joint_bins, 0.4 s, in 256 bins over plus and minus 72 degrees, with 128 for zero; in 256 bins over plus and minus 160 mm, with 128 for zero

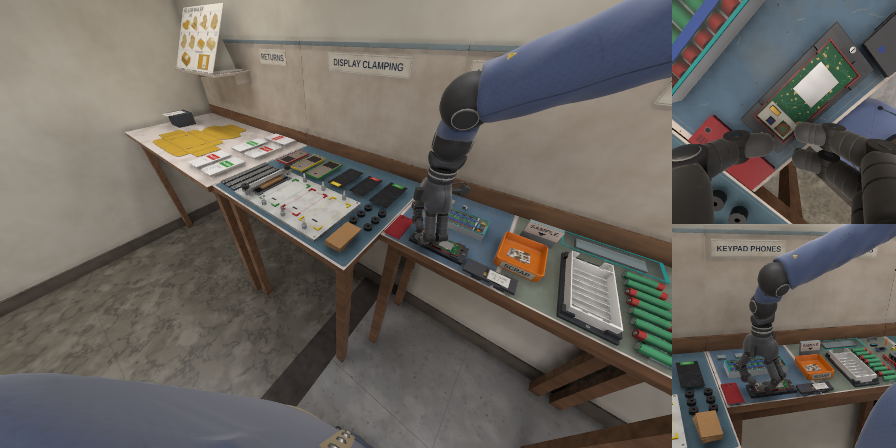R joints 128 9 -121 111 -55 27 -25, 653 87 32, 0 0 -100, -82 -57 0, 19, tips 0 -21 159, 15 20 160, -15 20 160. Torso joints 446. Camera 127 43 471, 64 41 -65, 53 -85 0

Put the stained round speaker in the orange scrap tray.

127 128 128 128 128 127 128 31 128 128 128 128 128 128 128 128 128 128
